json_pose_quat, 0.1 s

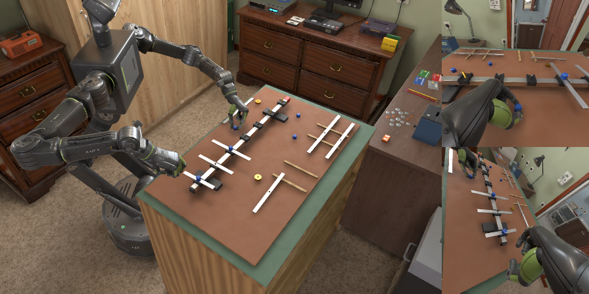R 351 -420 1013, 0 0 -100, 97 26 0, 15, tips 18 26 107, 17 68 107, 6 43 74, -10 40 66, -21 39 60. L 539 -23 905, -16 -60 -78, -97 25 0, 5, tips 15 -33 124, 16 -60 126, 7 -45 63, -10 -42 56, -22 -42 51. Base. Camera 646 -1194 1926, -11 71 -70, 99 12 -3
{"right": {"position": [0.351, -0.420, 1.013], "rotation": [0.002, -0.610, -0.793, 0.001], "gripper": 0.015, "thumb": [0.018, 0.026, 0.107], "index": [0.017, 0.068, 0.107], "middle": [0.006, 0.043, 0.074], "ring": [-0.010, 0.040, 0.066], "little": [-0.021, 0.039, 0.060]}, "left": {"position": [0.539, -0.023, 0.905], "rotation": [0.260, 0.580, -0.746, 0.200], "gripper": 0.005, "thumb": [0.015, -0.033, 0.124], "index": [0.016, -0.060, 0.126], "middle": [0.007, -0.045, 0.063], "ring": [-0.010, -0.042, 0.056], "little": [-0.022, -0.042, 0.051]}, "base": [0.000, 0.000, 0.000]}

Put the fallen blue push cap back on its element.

{"right": {"thumb": [0.017, 0.025, 0.107], "ring": [-0.010, 0.040, 0.065]}, "left": {"position": [0.540, -0.021, 0.904], "rotation": [0.320, 0.560, -0.722, 0.249], "gripper": 0.000, "thumb": [0.016, -0.041, 0.122], "index": [0.017, -0.052, 0.123], "middle": [0.007, -0.045, 0.062], "ring": [-0.010, -0.043, 0.056], "little": [-0.021, -0.042, 0.051]}}
